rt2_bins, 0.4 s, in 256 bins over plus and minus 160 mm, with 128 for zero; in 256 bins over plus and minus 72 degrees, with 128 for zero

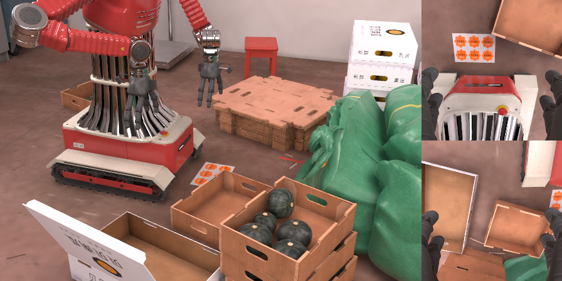R 276 -381 460, 0 0 -100, 0 100 0, 126, tips 18 -74 147, 18 74 147, -18 74 147, -18 -74 147. L 397 -28 414, 0 0 -100, 0 -100 0, 126, tips 18 74 147, 18 -74 147, -18 -74 147, -18 74 147. Camera 984 -1733 1132, -29 84 -45, 95 33 0

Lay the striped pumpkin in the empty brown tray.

0 128 128 121 128 128 128 0 128 128 128 128 128 128 128 128 128 128 128 128 127 127 121 128 128 128 0 128 128 128 128 128 128 128 128 128 128 128 128
